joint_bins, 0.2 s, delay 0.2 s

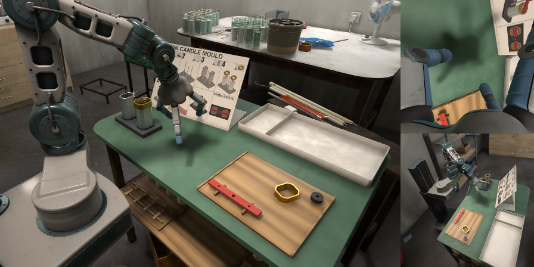R joints -57 90 -2 127 -16 34 39, 502 5 149, 40 1 -92, 46 -87 19, 78, tips 0 -49 157, 124 0 138, 0 49 158, -124 0 138. Torso joints 595. Base. Camera -123 -501 602, 68 48 -55, 58 -82 0

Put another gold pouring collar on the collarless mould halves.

147 130 139 120 129 124 115 124 128 128 128 128 128 128 128 128 128 128 128 128 128 128 128 128
